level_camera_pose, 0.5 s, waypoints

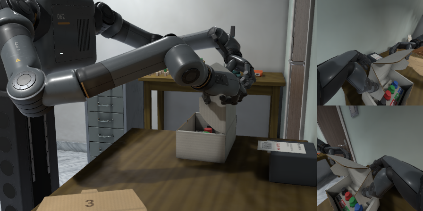R 168 207 993, 5 68 73, 99 -13 5, 53, tips 16 11 124, 27 81 125, 6 81 125, -13 40 67. L 241 204 1198, -44 68 -59, -74 10 67, 54, tips 16 -11 123, 27 -82 125, 6 -82 124, -13 -40 67. Base. Camera 1192, 0 22 97, 100 1 0
R542552498505568573599487505053t500500500i500500500m500500500r500500500 L560551550456568441426510567054t500500500i500500500m500500500r500500500 B500500500

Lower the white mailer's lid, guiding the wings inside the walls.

R535555503526571566591459508052t501501500m500501500 L553554548473571435431532565053t501498500
